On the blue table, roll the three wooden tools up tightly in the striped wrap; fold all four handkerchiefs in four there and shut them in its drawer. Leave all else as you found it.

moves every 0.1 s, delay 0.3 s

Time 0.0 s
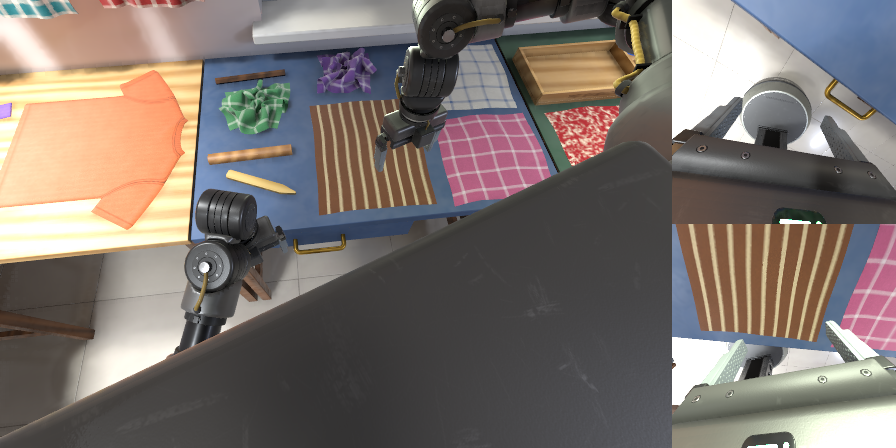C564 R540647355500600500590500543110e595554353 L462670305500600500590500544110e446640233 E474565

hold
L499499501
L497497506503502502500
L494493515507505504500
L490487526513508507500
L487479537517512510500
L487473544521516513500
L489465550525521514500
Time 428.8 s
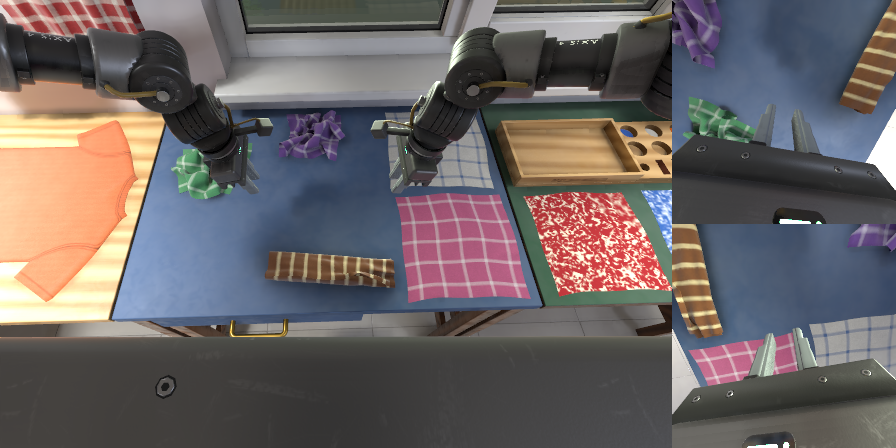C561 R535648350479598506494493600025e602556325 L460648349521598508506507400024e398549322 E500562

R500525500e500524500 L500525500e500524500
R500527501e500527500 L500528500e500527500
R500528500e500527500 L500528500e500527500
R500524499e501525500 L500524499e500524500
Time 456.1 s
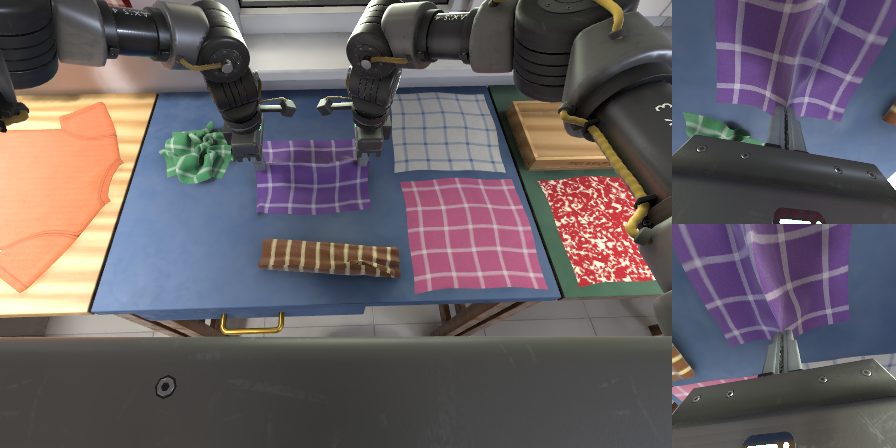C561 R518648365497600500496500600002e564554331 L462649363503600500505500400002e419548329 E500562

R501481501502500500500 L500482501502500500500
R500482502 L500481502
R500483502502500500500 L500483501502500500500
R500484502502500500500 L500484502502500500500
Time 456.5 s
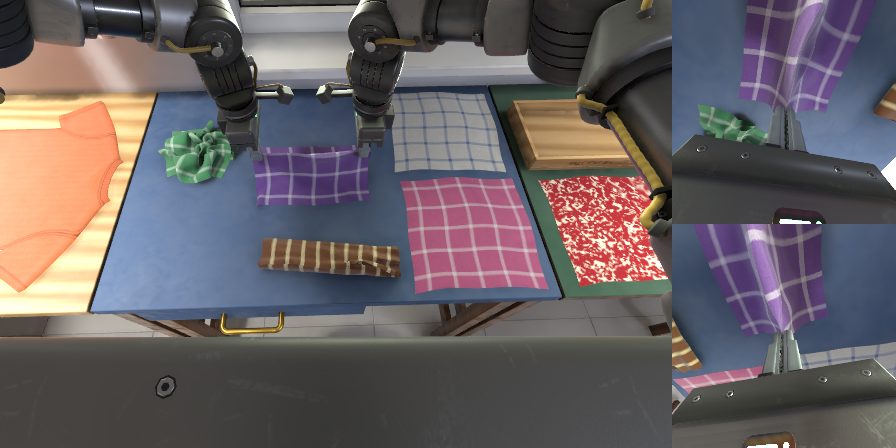C561 R518640365497600502496498600002e567548331 L462640363503600502505502400002e417541328 E500562

R500485503503500500500 L499486503502500500500
R500486506503500501500 L500486506503500500500
R499486509503500501500 L500486509503500500500
R499487511503500500500 L500487511504500500500
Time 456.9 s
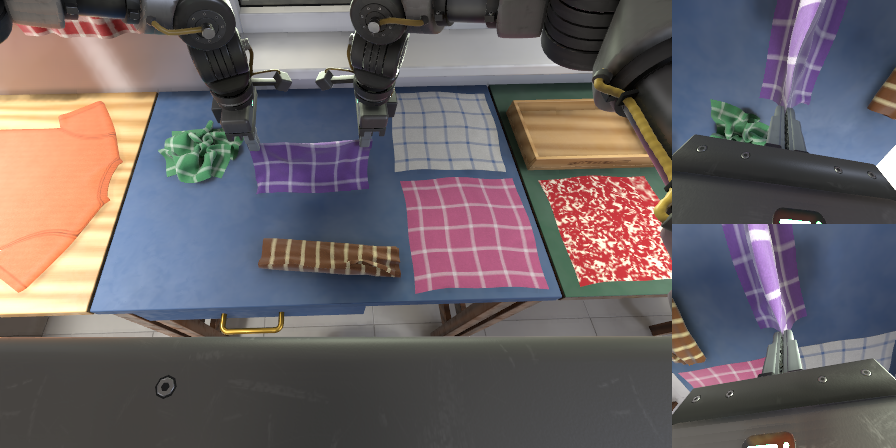C561 R518634366497600504496495600002e568544331 L462634364503600505505505400002e416537327 E500562

R499487512504500500500 L500487512504500500500
R500489512504500500500e499488499 L499488512504500501500
R500491510504500500500e500490499 L499490510503500501500
R500493508503500500500 L500493508503500500500
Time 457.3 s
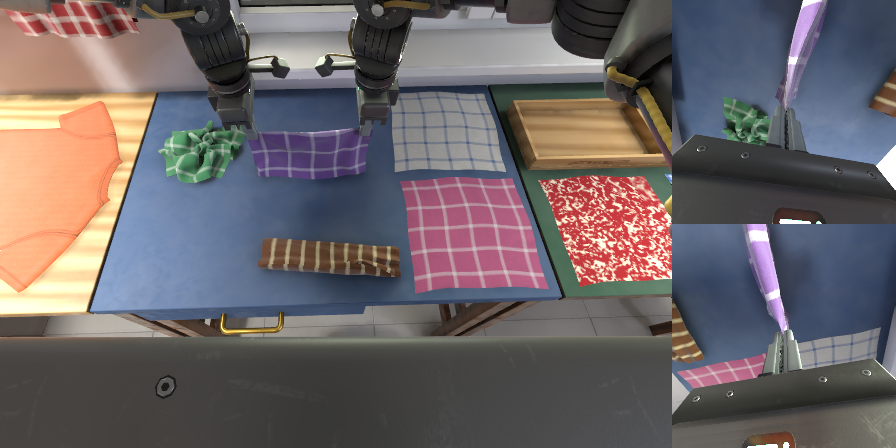C561 R518628369496600508496491600002e569540331 L462628367503600509505509400002e415533327 E500562

hold
R500498502
L500500500
hold
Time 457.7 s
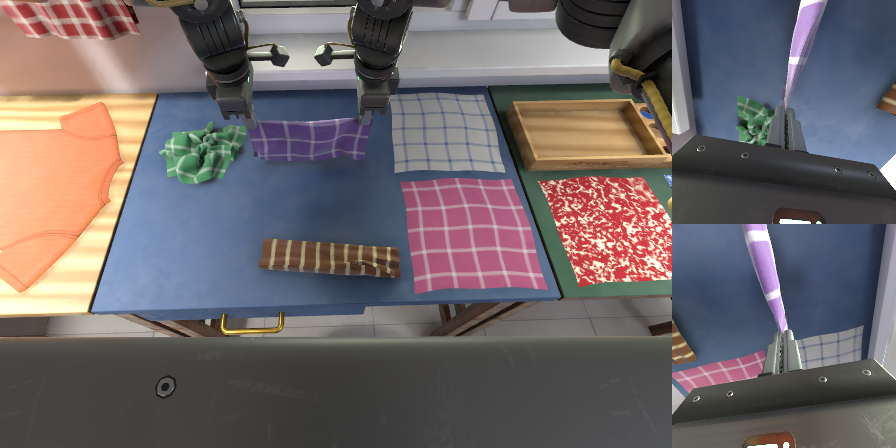C561 R518625373496599513496486599002e568538330 L461625371502599513505513401002e416532327 E500562

hold
hold
hold
hold
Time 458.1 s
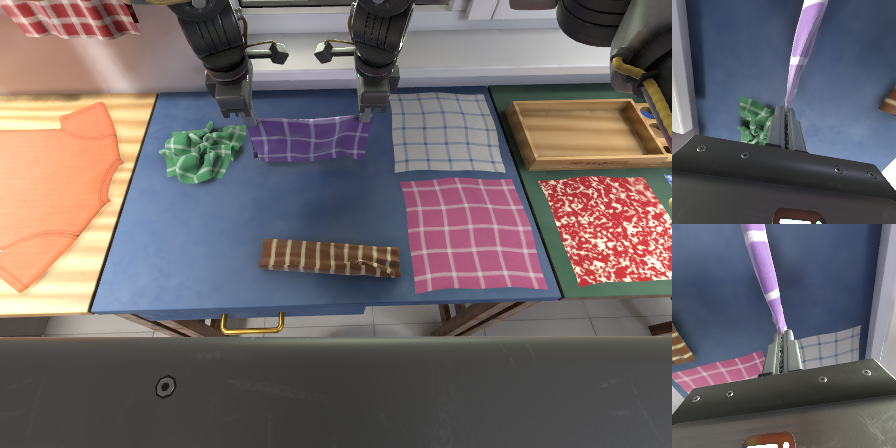C561 R518624374496599514496486599002e568537330 L461624371503599514505514401002e415531326 E500562

hold
hold
hold
hold
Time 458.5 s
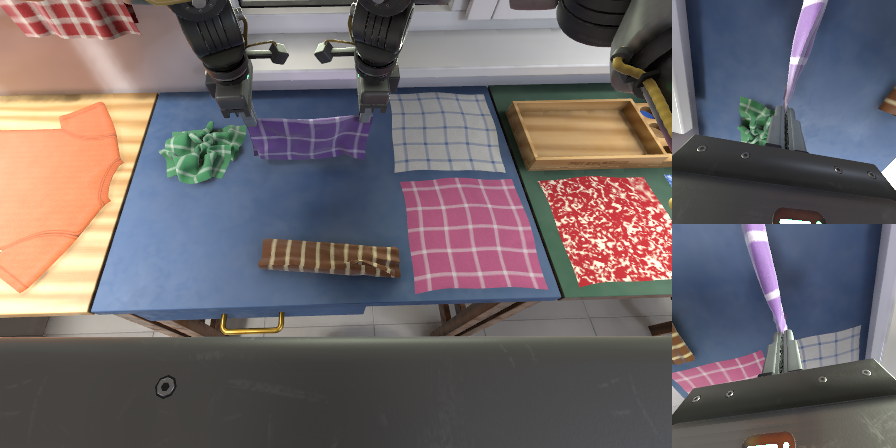C561 R518625374496599514496486599002e568537330 L461624371503599514505514401002e415531326 E500562

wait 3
R500503496501500500500 L500503496
R500507491502500500500 L501507491502500500500
R500510487502500500500 L501510487
R501510486503500500500 L500510486503501500500
R501510485503500501500 L500510485503500500500
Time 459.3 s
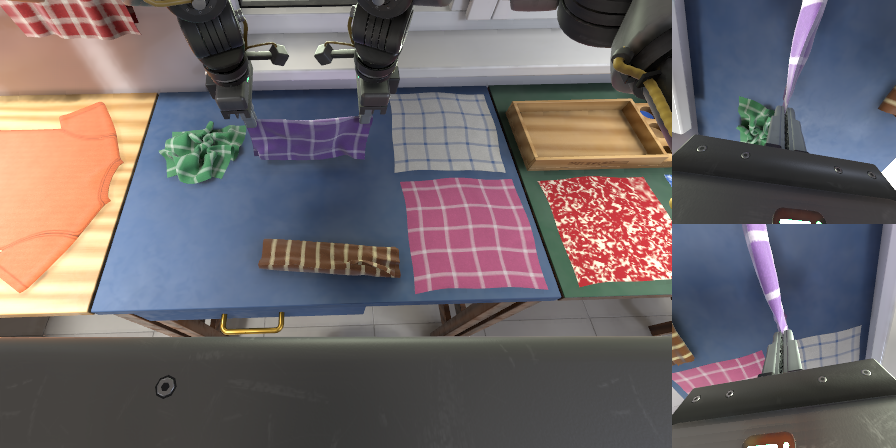C561 R518625373496599514496485599002e568538330 L461625370503599514505514401002e415532326 E500562

R501510484503500501500 L500510484504500501500
R501510482503500500500 L501511482504500501500
R501511481504500500500 L501511481504500500500
R501512481504500500500 L501512481503500500500e497506500
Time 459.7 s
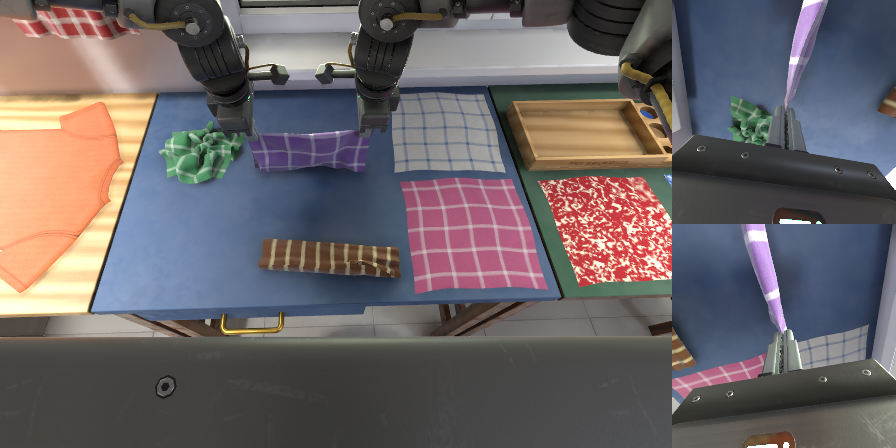C561 R518629367495598518496481598002e573540330 L462629365503598518505518402002e412534326 E500562

R500514481503500500500 L501513481503500500500e497505500
R500514482503500500500 L501514482503500500500e500508501
R501515482503499500500 L501515482503500500500e499511501
R501516481503499500500 L500516481503500500500e500510501
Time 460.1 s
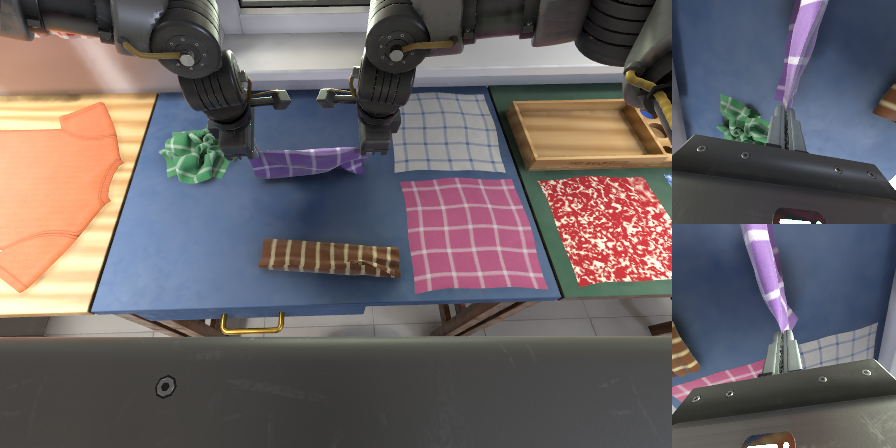C561 R519634360495597524496476597002e576543331 L462634358502597523505523403002e410536326 E500562

R501516481503500500500 L501516481504500500500e500511501
R501516481504500500500 L501516481504500500500
R501516482504500501500 L501516482504500500500
R501517482504500501500 L501517482504500501500
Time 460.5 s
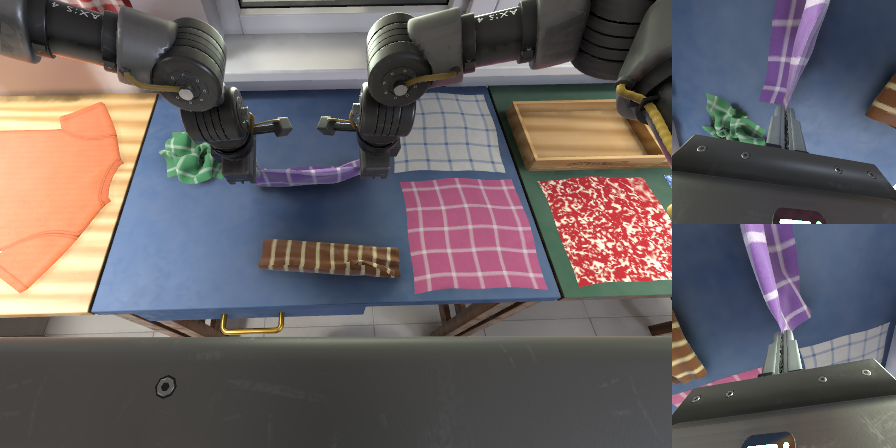C561 R519640353495596527495472596002e577547331 L462640350502596528505528404002e409540326 E500562

R501517483504500500500 L501517482504500501500
R501516483503500500500 L501516483
R500514484503500500500 L500514485502500500500
R501512486 L500512487502500500500
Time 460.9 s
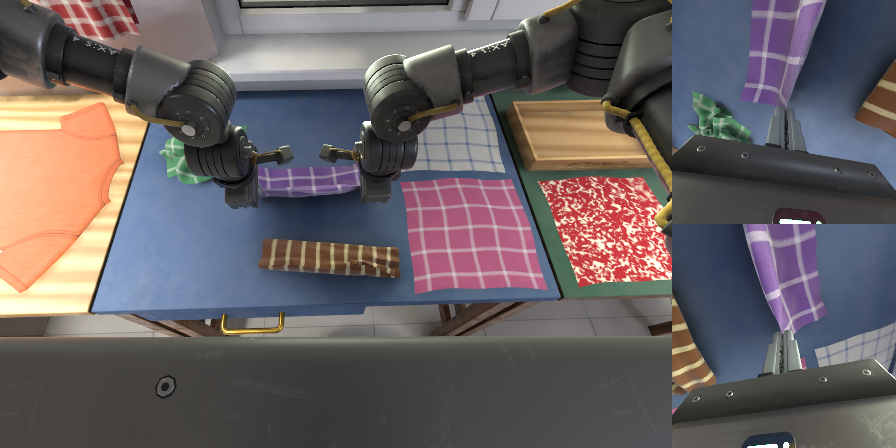C561 R519647346494594533496467594002e577552331 L463647343502594533505533406002e411546327 E500562

R500511488 L501511487502500500500
R501510489501500500500 L501510489
R501509490 L501509490501500500500
R501507491501500500500 L500507491
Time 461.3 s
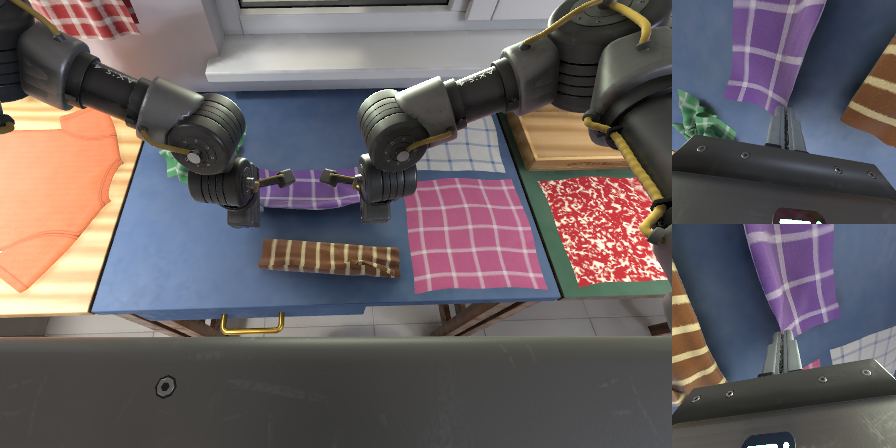C561 R520652340495593536496464593002e575558330 L463652337501593536505536407002e413551327 E500562

R500505494 L500505493
R500503496
Re497498500
hold
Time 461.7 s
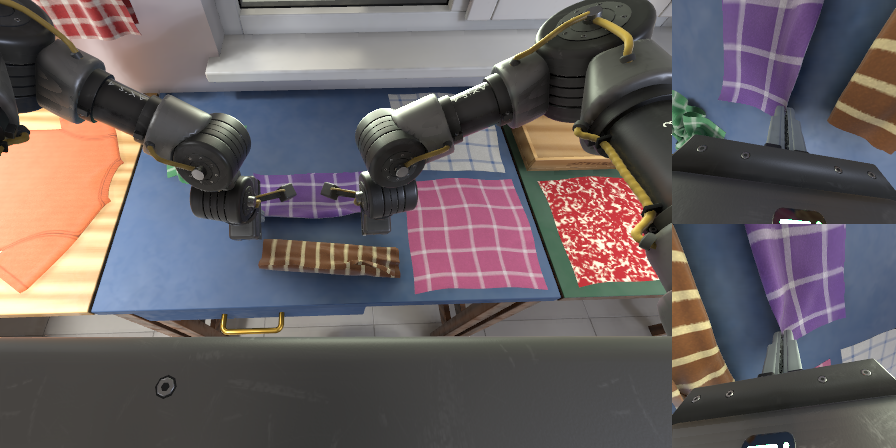C561 R520656336495593537496463593002e574561330 L463656333502593537505537407002e415555328 E500562

hold
hold
hold
hold
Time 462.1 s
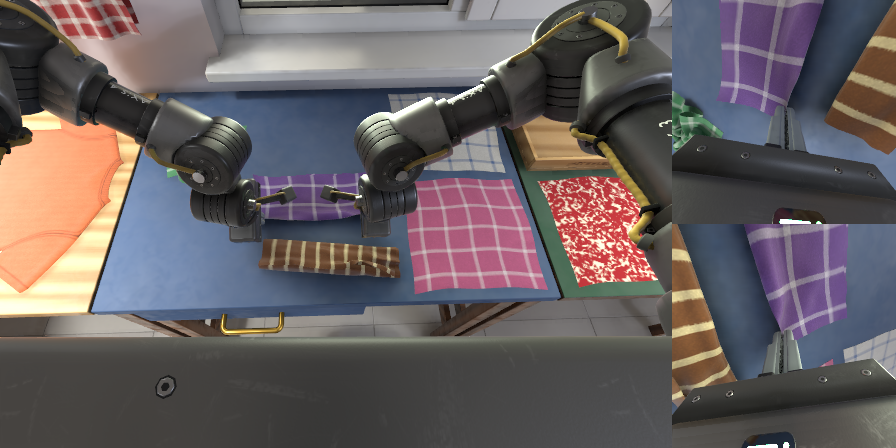C561 R520656335495593537496463593002e573561330 L463656333502593537505537407002e415556328 E500562

R500500499500500500510 L500500499500500500510
R500499499 L500499499500500500509
R500499498 L500499498
R500498498500500500505 L500498498501500500505
R500498498 L500498498
R500497498 L500497498500500500505
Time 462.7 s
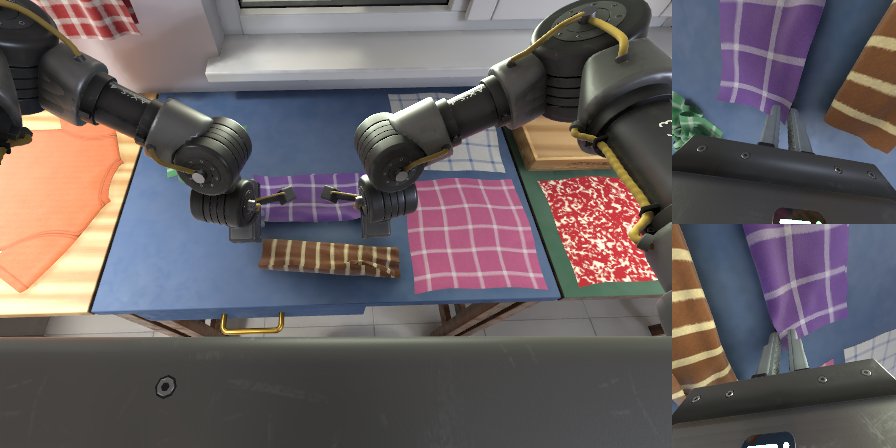C561 R520656335495593537496463593012e573561330 L463656333502593537505537407012e415556328 E500562

R500496497 L500496497499500500500
R500493496499500500500 L500494496
R500490495498500500500 L500491495498500500500e503488501
R501487494497500500503 L500488494497500500500
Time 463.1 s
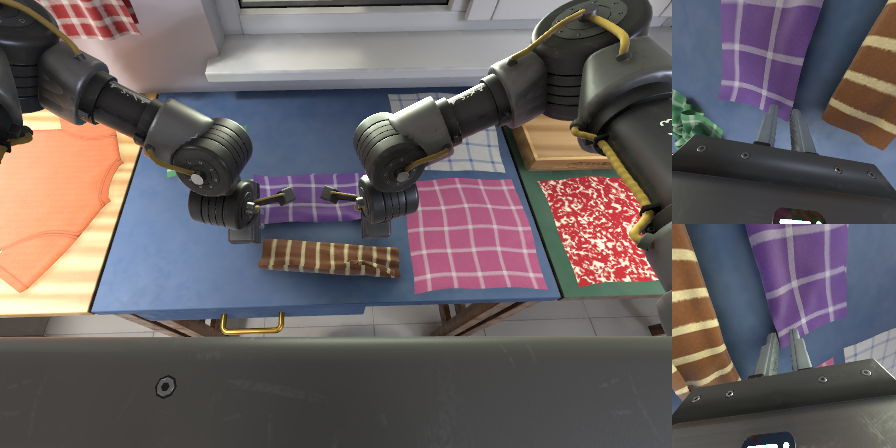C561 R520655334495593537496463593017e572561330 L463655332502593537505537407018e415556328 E500562

R501487494497500500500 L500487494496500500500
R500488494496500499504 L500487494496500500500
R498489497496497499500 L497487496496500499500
R496490500497494498506 L494487496495500499500
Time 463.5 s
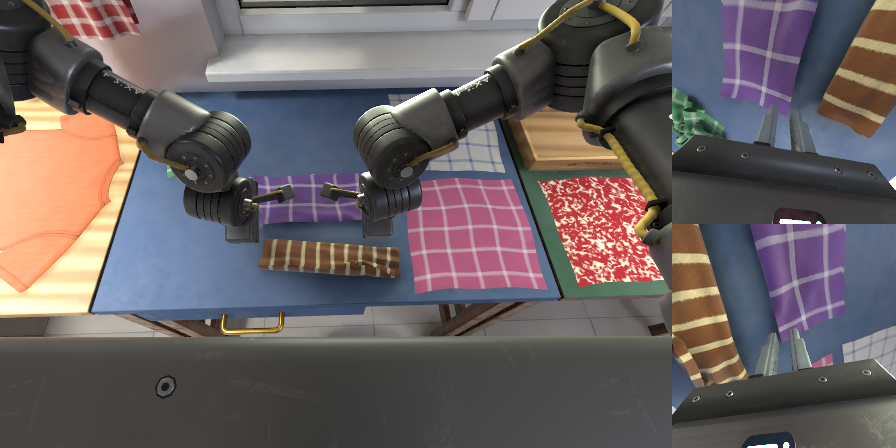C561 R520651332494594534496465594017e572558331 L463651330502594535505534406018e416552328 E500562

R494491502497490497500 L489486497495501498500
R491492504497487496500 L486486497495501497497
R488493507496484495500 L481486497495501497500
R485493507496483495500 L479488497495501497500
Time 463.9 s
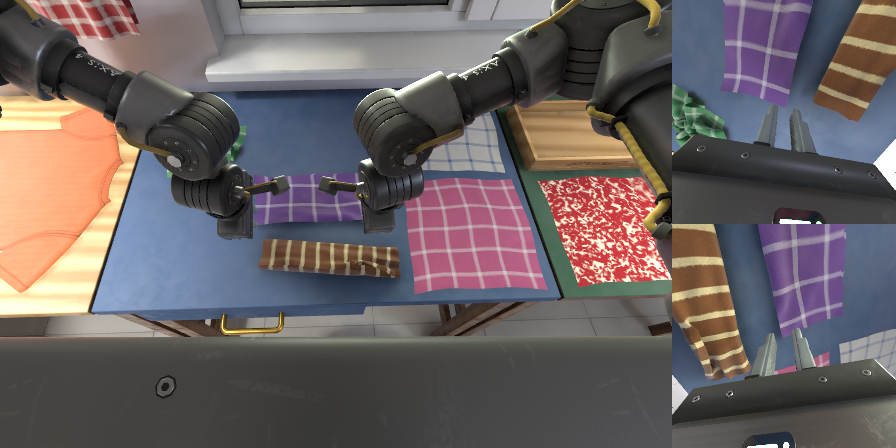C561 R519647331495595530490470595023e573554331 L462646328503596529505529404018e413547327 E500562

R485494508496482495500 L478490498495500498500
R485495508496481495503 L478491498496500498500
R486496508496481494500 L479493497496500498500
R486496508496481494505e481489499 L479495498497501498500
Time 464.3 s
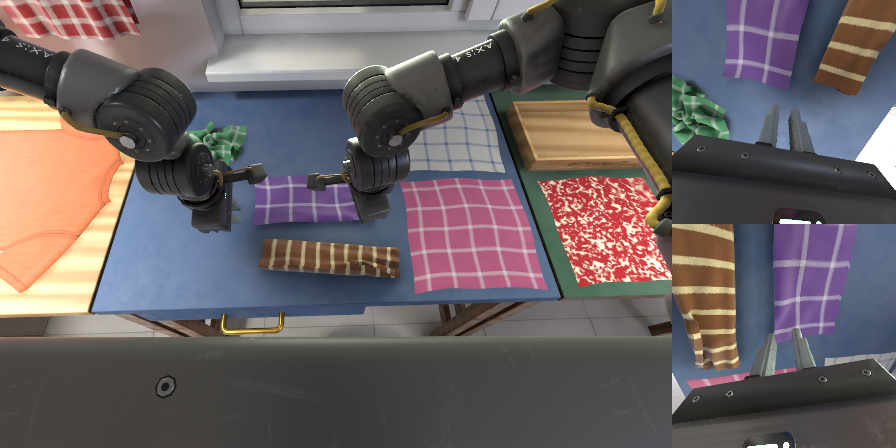C561 R514644334495597523468476592023e571551331 L454641327507597522504522403015e400542322 E500562

R486497508496481494500 L479497498497501498500e474496482
R486498508496482495500 L478498498497500499497
R486499507497481496500 L477497500497500499500
R488504506497481498500 L476500499497500499496
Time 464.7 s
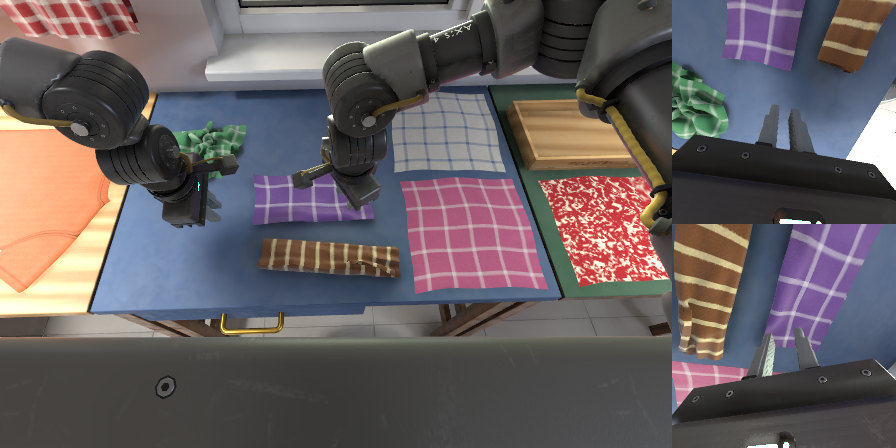C561 R508641337498599517443485581028e564546331 L446637326510598518505517402015e387539315 E500562

R488504507497480499500 L475499501
R487506507497480499503 L475499501498500500500
R487507506497480498500 L476499501498500500500
R488508506498481498500 L476499500498500499500
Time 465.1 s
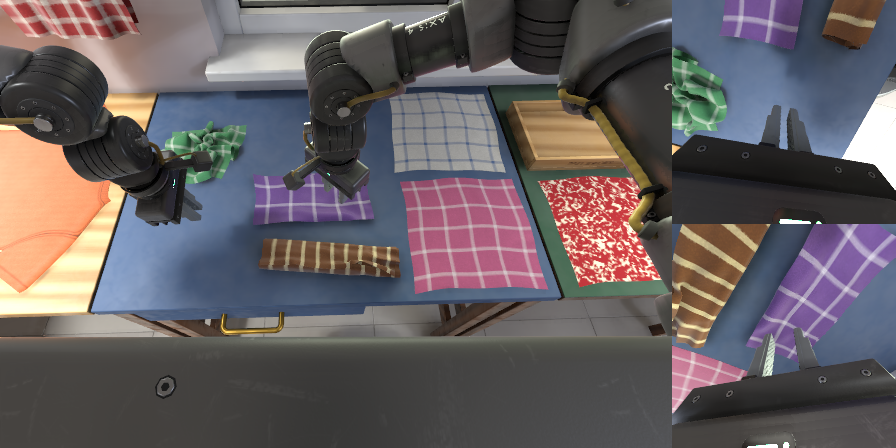C561 R503643340499599511424492564028e558545330 L436637326511598513505513401011e377539308 E500562

R488508506498481499500 L476500500498500499500
R488509506497480499500 L477500501498500499503
R488509506497481499500 L478499502e487497484
R489510507497481498504 L478499502499500500500
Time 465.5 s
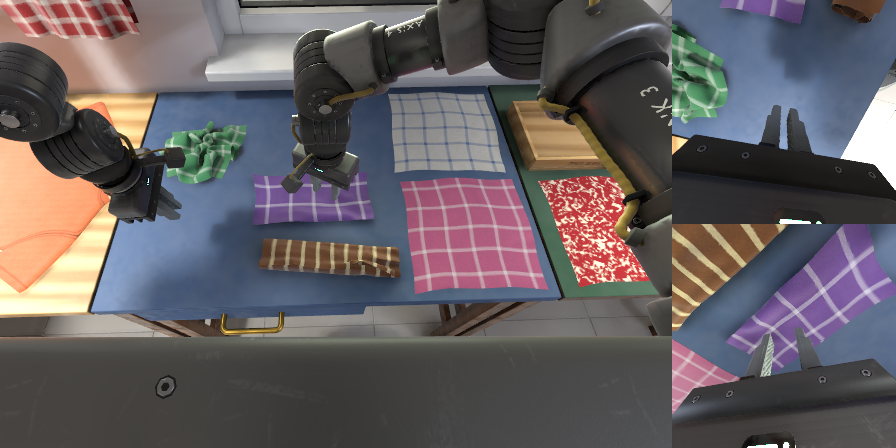C561 R498645343499600507409496541031e552546329 L427637326512599511505511401011e369540300 E500562

R489510506498481499500 L478499501499500500496
R490509506498482499505 L480500500498500500500
R491507505498485499500 L483499501
R493506504498489499500e488510496 L488499501499500500500
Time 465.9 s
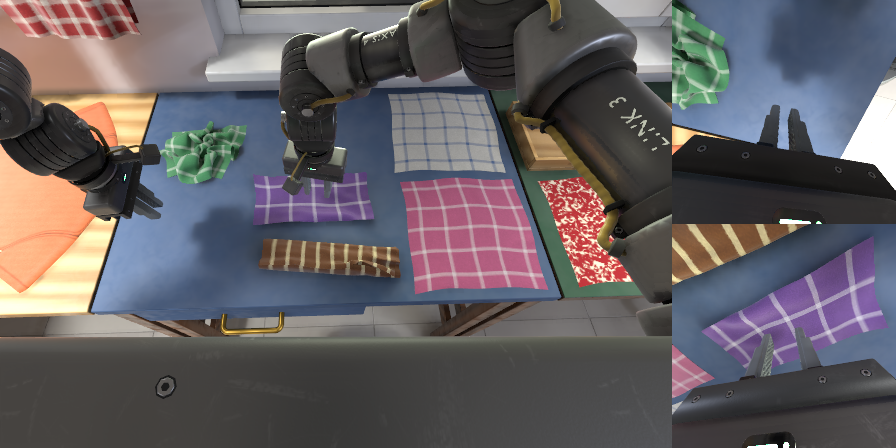C561 R493649345499600502401499516031e545548328 L418637327513599509505509400014e363540293 E500562

Re496509498 L493499501
R499502500500498500500 Le497503497
hold
L500500499500500500503
